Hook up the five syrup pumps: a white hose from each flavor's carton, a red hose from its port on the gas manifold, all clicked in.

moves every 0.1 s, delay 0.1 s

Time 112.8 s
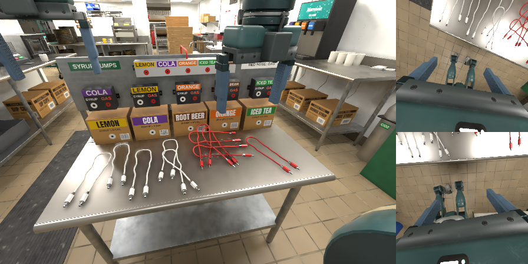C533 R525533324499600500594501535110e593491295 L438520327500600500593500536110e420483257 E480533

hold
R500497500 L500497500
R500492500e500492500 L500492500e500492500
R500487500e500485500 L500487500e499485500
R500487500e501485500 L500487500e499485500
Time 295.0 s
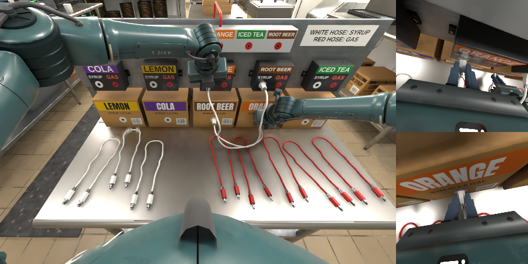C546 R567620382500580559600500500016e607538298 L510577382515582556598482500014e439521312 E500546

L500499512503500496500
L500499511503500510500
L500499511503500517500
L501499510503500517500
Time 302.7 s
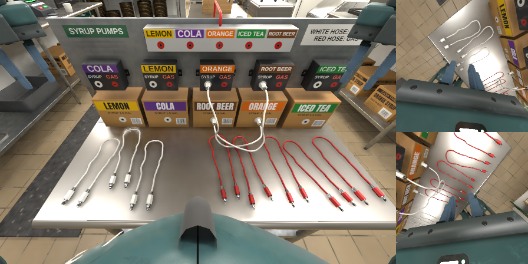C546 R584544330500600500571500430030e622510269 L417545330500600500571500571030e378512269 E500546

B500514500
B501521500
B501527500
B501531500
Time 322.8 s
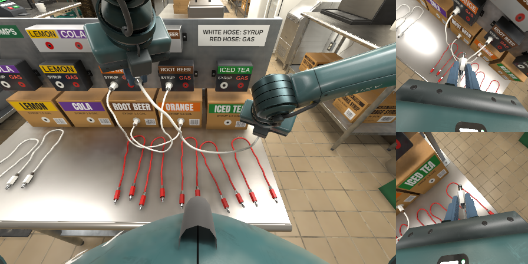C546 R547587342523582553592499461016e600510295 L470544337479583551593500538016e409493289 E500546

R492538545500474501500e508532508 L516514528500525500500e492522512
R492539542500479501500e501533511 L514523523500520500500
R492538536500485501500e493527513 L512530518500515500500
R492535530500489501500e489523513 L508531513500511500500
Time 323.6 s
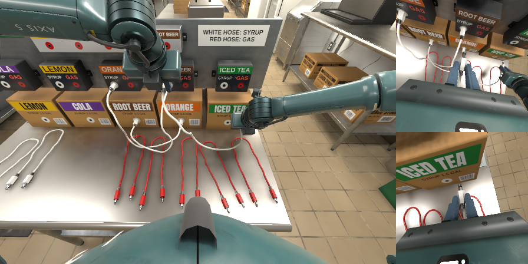C546 R542612366500582557600500500016e598529302 L478561350500583556600500500016e407505296 E500546

hold
hold
R496502501
R492505503
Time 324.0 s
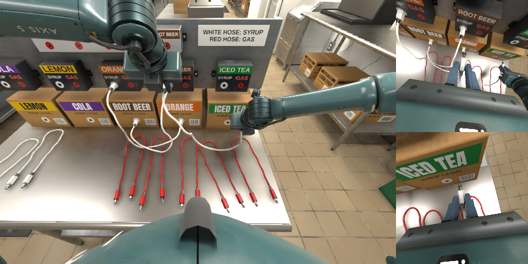C546 R541612367500582557600500500016e598530302 L478561350500583556600500500016e407505296 E500546

R486509505
R482511506
R483512508501500501500
R486511510
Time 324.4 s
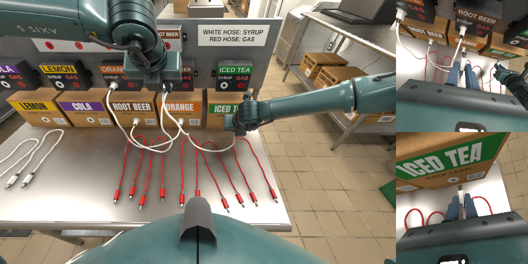C546 R535617369500582557600500499016e591533306 L478561350500583556600500500016e407505296 E500546

R492508510
R498504509
R500502507
R501501507
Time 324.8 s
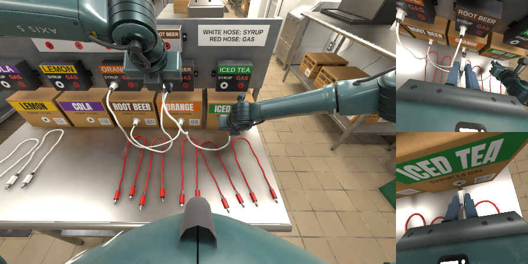C546 R533619373500582558600501500016e588536308 L478561350500583556600500500016e407505296 E500546

R500501508
R500500508
hold
hold
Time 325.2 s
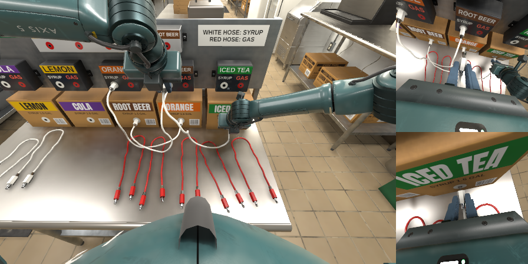C546 R533619375500582557600501500016e587536309 L478561350500583556600500500016e407505296 E500546

hold
R501499508502500500500
R500499512
R500499515
R500498517503500500500
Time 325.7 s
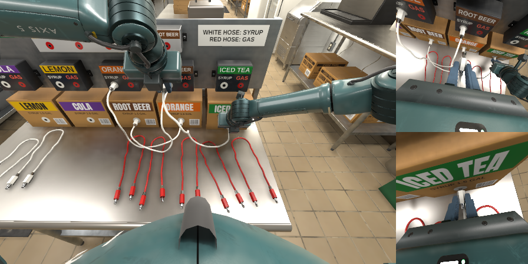C546 R533619377500582557600500499016e586536309 L478560350500583556600500500016e407505296 E500546

R501498520
R501498522504499501500
R500498519504500508500
R500498519505500515500e514504494
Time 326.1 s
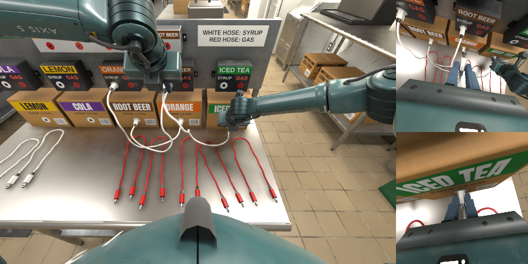C546 R533620379499583556600502500016e587537309 L478560350500583556600500500016e407505297 E500546

R500498518505500519500e518506493
R500498518505501517500e518510491
R500498518505501504500
R500498518504500490500
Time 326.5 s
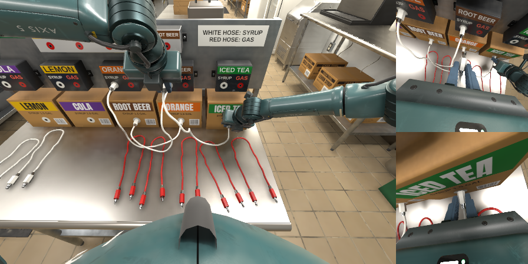C546 R533619379481580557597524499016e593538307 L478560350500583556600500500016e407505297 E500546

R500497518504500483500
R500497518505500483500
R500497518505500489500
hold
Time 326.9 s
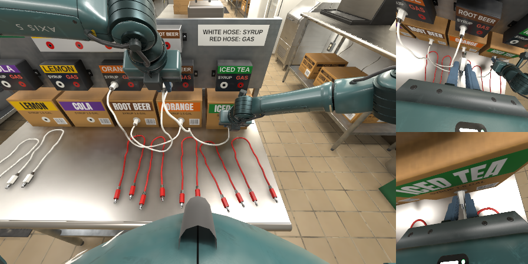C546 R533619379499583556600501499016e585536310 L478560350500583556600500500016e407505297 E500546

hold
R500498517505500508500
R500498515505500516500
R500498515505500519500
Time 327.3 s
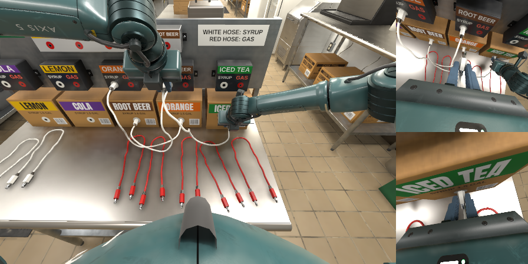C546 R533619379494582556600507499016e589537308 L478560350500583556600500500016e407505297 E500546

R500498515505500517500
R500498515504501504500
R500498515504501490500
R500498515504500483500
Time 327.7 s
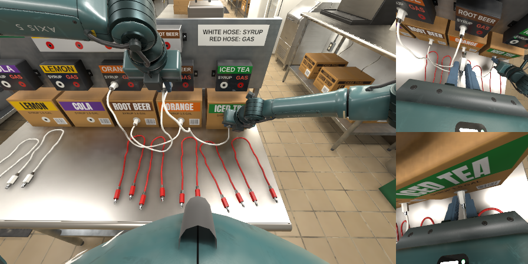C546 R533619379484581557598520499016e591538307 L478560350500583556600500500016e407505297 E500546

R500498514504500483500
R500498510503500489500
R500499505502499496500
R500499501502499499500 L500501501500501500500
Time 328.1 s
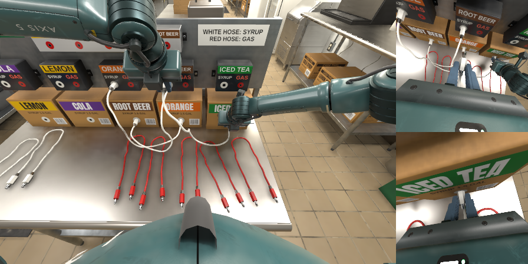C546 R533619378500582557600501499016e586536309 L478560350500583556600500500016e407505296 E500546

R500499499
hold
R499499499
R499499499500500500500
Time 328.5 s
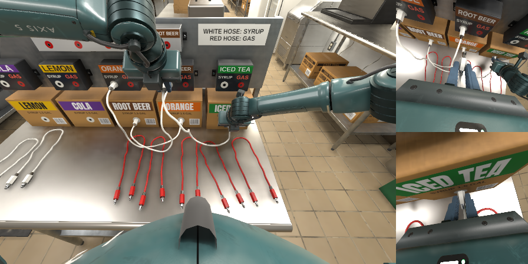C546 R533619378500582557600500499016e586536309 L478560350500583556600500499016e407505296 E500546

hold
hold
R500499498500500500514 L506501502500500498500
L514502503500500497500
R500499499 L526503505500500494500
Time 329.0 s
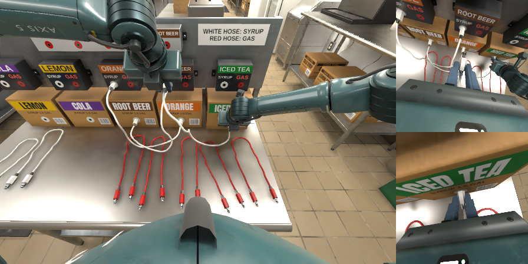C546 R533619378500582557600500499023e586536309 L480561350502583556600498500016e409506297 E500546

L534505507500500492500
R500496497 L531506507500500493500
R501489491 L525504505500500494500
R503478485e511481494 L518502503500500496500
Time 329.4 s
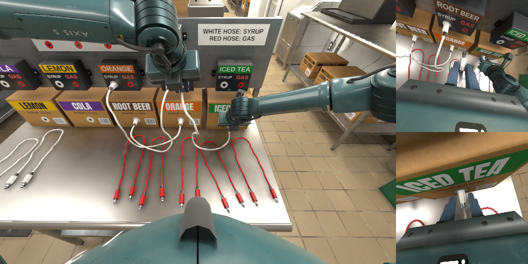C546 R533618376500582557600500499030e587534308 L492563353509583556599489500016e416508302 E500546

R507469478498502500500 L516502503500500496500
R518462474494507500500 L521503504500500495500
R529460472491512501500 L526504505500500494500
R535461473489513501500 L523503505501501495500
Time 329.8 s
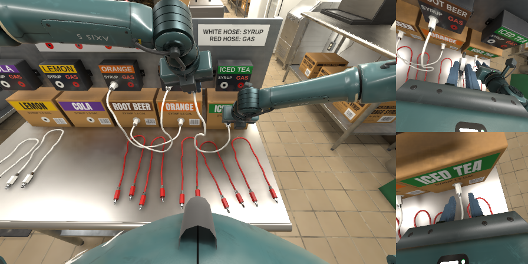C546 R539604367504585553600500492030e597523302 L501564355515582556598482500016e422510305 E500546

R534463474489513501500 L516502503501501496500
R528469479491512502500 L517502503500500496500
R522476483493509502500 L523503505500500495500
R514485490495506501500 L524503506500500494500
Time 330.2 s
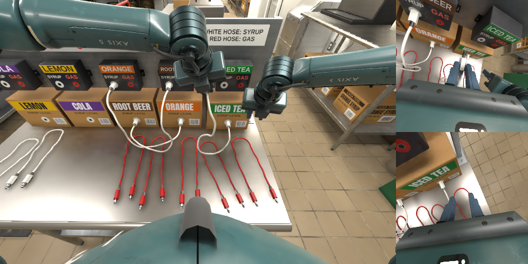C546 R552589357509591540597501475030e606516293 L510565357521580556597475500016e428512308 E500546

R508491494496504500500 L521503505500500495500e514502504
R510488493496504501500 L516503505500500496500
R515483489495506501500 L514504507500500497500
R520476484494509502500 L514509516500500497500
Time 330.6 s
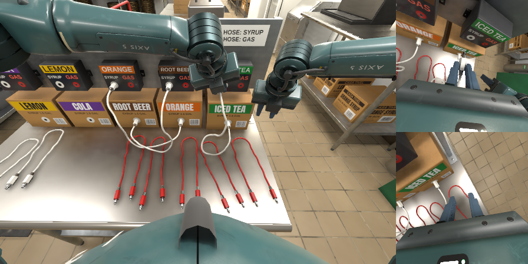C546 R557583353511594533595501468030e609514289 L518567359526579556595469500016e433514309 E500546

R523471482493510503500 L512512525500500497500
R520475483493509503500 L507512523
R515481487495507502500 L502508516
R510487492496505501500 L500503508
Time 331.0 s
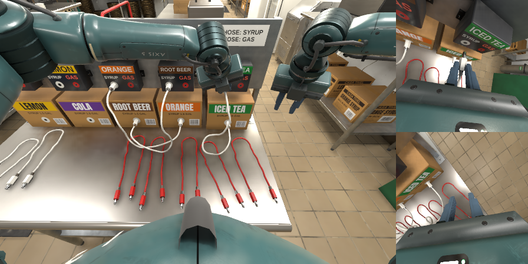C546 R566573346510597522589501455030e615512282 L523572368528578556594466500016e437520311 E500546

R508489494497504501500e502495494
R511485491496505502500e505495490 L500500500
R516478486495508503500e508496486
R522469480493511505500e511496481
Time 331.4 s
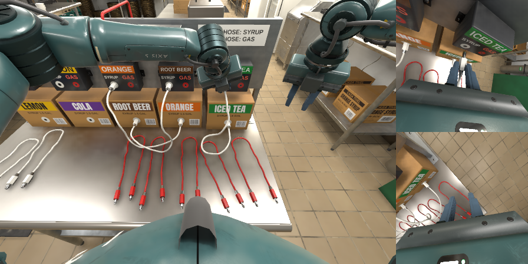C546 R570566342509598516586500449030e618511277 L523572369528578556594466500016e438520311 E500546

R525462477492513506500 L500500500
R524463477492512506500
R521468480493511505500
R515477487495508503500
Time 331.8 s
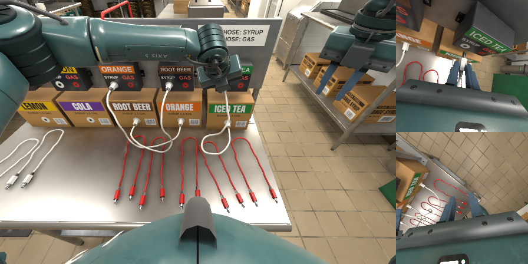C546 R581551332502600504575501434030e622510269 L523572369528578556594466500016e438520311 E500546

R508487493497504502500
R503495496
R501499499
hold
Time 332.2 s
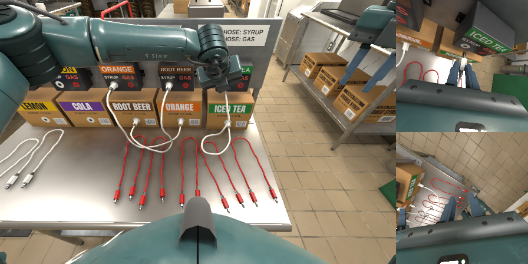C546 R584545329499600500571501430030e623510268 L523572369528578556594466500016e438520311 E500546

hold
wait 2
L502503502
L503506504
L504510507501500500500
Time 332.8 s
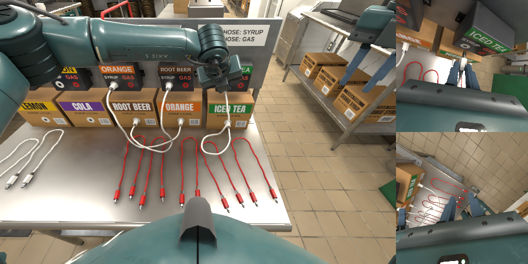C546 R584545329499600500571501430030e623510268 L523573370528578556594466500016e439521312 E500546

L505510510
L503508510
L501505509
L501503507
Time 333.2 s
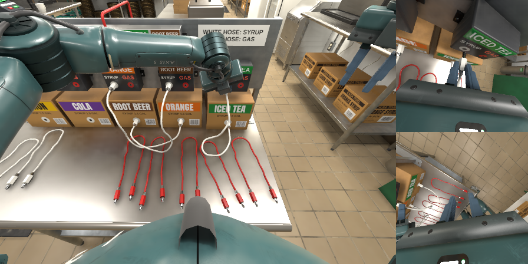C546 R584545329499600500571501430030e623510268 L525577374528578557594466500016e441524312 E500546

L501501507
R500500500500501500500 L500500507
L500500508501500499500
L500500507
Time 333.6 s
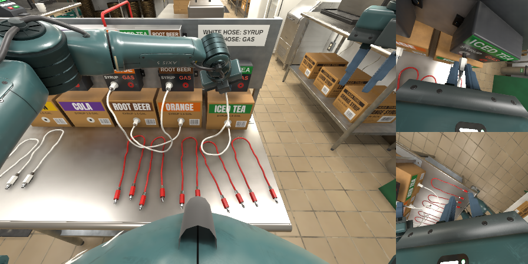C546 R584545329499600500571501429030e623510268 L525577377528578556594466500016e442525313 E500546

hold
L500500504
hold
hold
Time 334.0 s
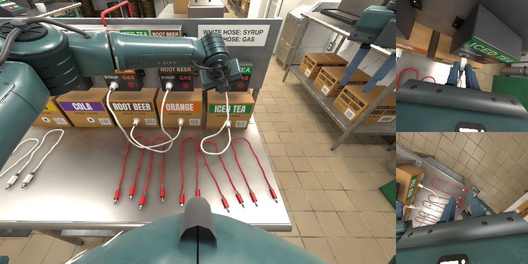C546 R584545329500600500571501429030e623510268 L525577377529577557594465500016e443525313 E500546

L500500506
L500500508501500500500
L500499511502500500500
L500499514
L500499516
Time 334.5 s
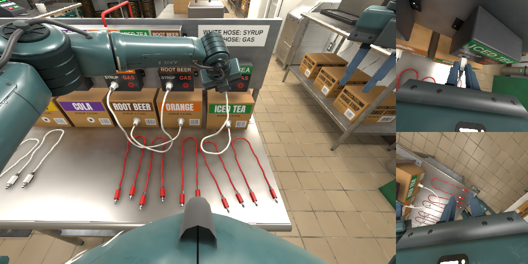C546 R584545329500600501571501429030e623510268 L525577379528578556594466500016e444525313 E500546

L500499518504499498500
L500499517504499492500
L499499514503499485500
L499499514503499480500
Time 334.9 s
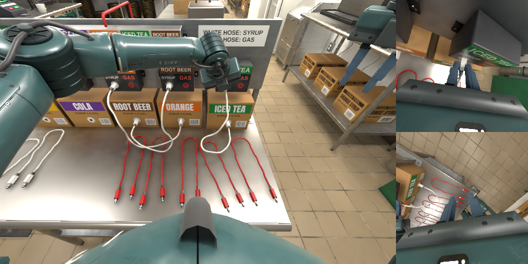C546 R584545329500600501571501429030e623510269 L525577380531576556593462500016e442526314 E500546

L499499514503499482500
L499499514503498496500
L499499514503498510500
L500499514503499517500
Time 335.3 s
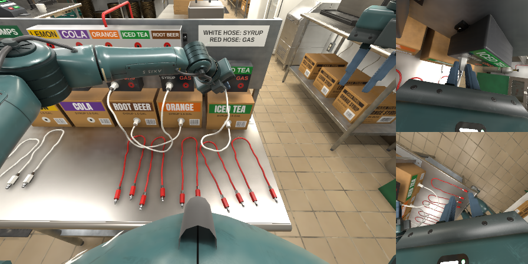C546 R584545329500600501571501429030e623510269 L525577380543570556585448500016e437529314 E500546

L500499514503499517500
L500499514503499510500
L500499514504499503500
hold
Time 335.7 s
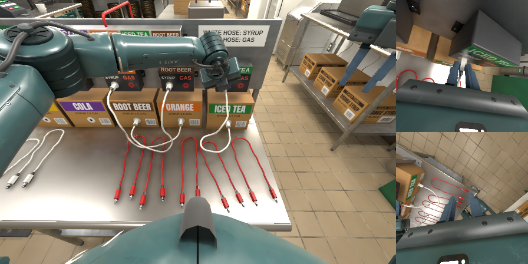C546 R584545329500600501571501429030e623510269 L525577380529578556594465500016e444526314 E500546

hold
L500499515503499492500
L500499515503499484500
L499499515503499480500
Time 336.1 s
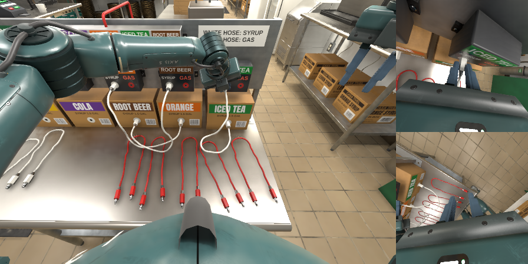C546 R584545330500600501571501429030e623510269 L525577380534576556591459500016e440528314 E500546

L499499515503498483500
L499499515503498496500
L499499515503498509500
L500499515504498517500
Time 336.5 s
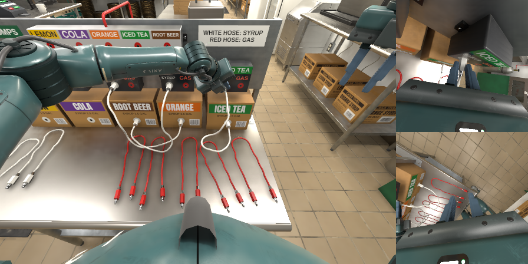C546 R584545329500600501571501429030e623510269 L525577380545570556584446500016e435530314 E500546

L500499514504499517500
L500499509503500510500
L500500504502500503500
L500500501501500501500
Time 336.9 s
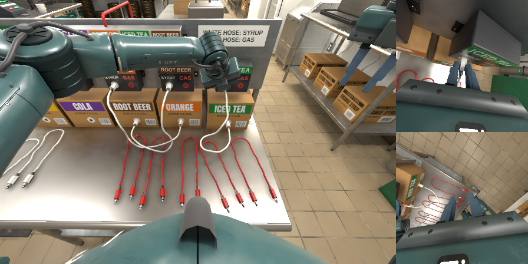C546 R584545329500600501571501429030e623510268 L525577380529578556594465500016e443526313 E500546

L500500499
hold
hold
L500500498500500500514
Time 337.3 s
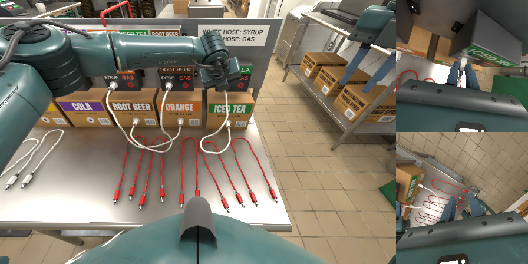C546 R584545329499600500571501429030e623510268 L525577379529577556594466499016e443525313 E500546

hold
hold
L500500501
hold
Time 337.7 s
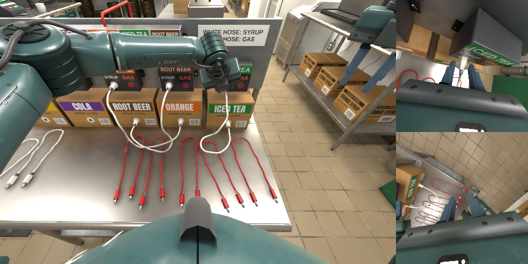C546 R584545329499600500571501429030e623510268 L525577379529577556594466500030e443525313 E500546

hold
L500499499
L498495496
L495489492
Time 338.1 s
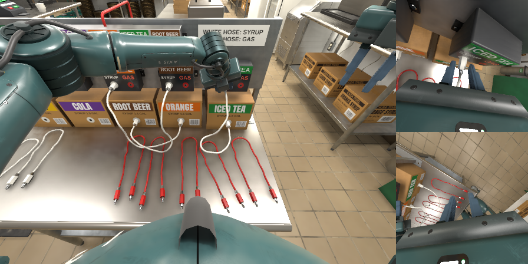C546 R584545329499600500571501429030e623510268 L525577378529577556594466499030e443525313 E500546

L488480484
L479474479498498501500
L464477477495495503500e469477490
L451484478493493504500e464479488
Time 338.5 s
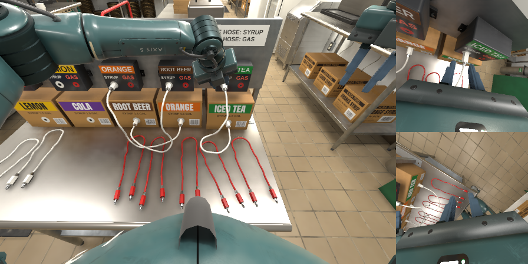C546 R584545329499600500571501429030e623510268 L518568371527579556594467502030e436519311 E500546

L442488479491491504500
L440490479490490504500
L445491480490491504500
L454492483491492503500
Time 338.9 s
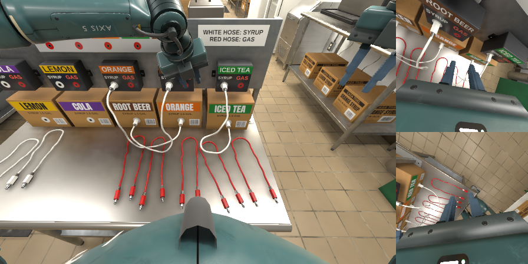C546 R584545329499600500571501429030e623510268 L491562361514587547594474520030e415512303 E500546

L467495487493494502500
L477496492495496502500
L483497494496497502500
L482496493497496501500
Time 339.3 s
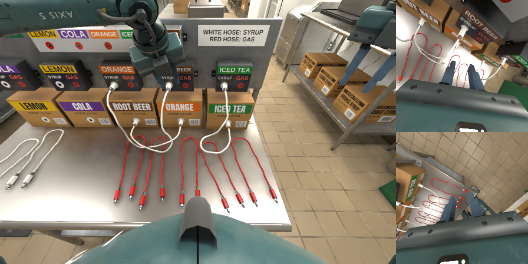C546 R584545329499600500571501429030e623510268 L479560357509591540593479528030e408511299 E500546

L473495489495495501500
L462492485493493501500e478496483
L457491483492492501500
L458491482491492501500
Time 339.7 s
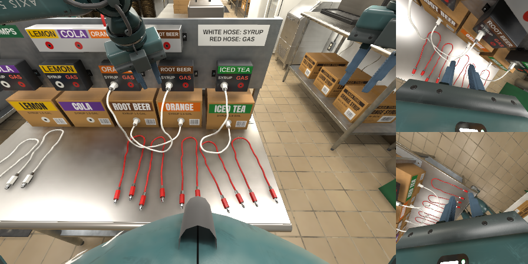C546 R584545329499600500571501429030e623510268 L467557352505594534591482537030e402510295 E500546

L468493486493494501500
L479495492496495501500
L484497494497496501500
L483497493496496500500
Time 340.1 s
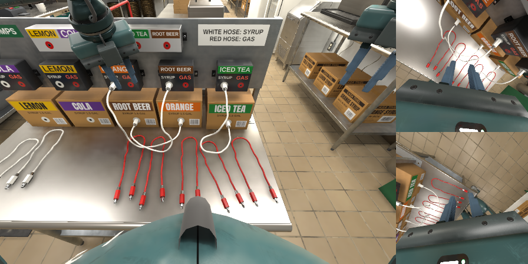C546 R584545329499600500571501429030e623510268 L453554346501597525587487547030e393510288 E500546

L473494488494495500500
L462490483492492500500
L452487478490490499500e479501475
L447486475489488499500
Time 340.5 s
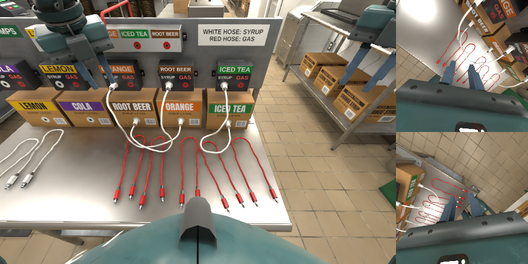C546 R584545329499600500571501429030e623510268 L441551340499599516582491556030e388511283 E500546

L450487476490489499500
L459490480491491499500
L471492486494493499500
L483495492496496500500
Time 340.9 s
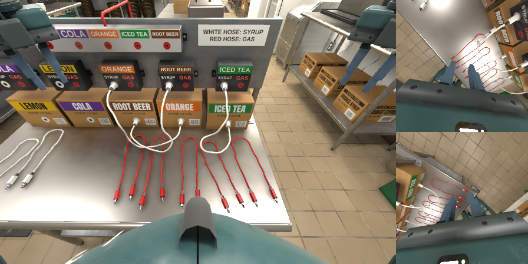C546 R584545329499600500571501429030e623510268 L420545330500600502572498569030e379514271 E500546

L492498496498498500500
hold
hold
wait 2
B500502500
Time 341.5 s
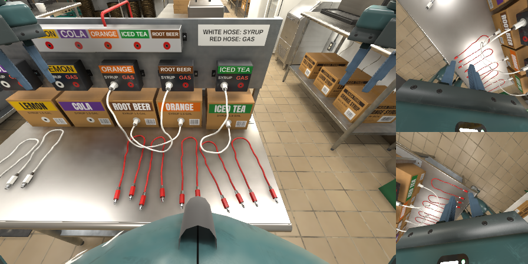C546 R584545329499600500571501429030e623510268 L418545329501600500571499571030e378515270 E500546

B500505500
B500507500
B500509500
B500511500
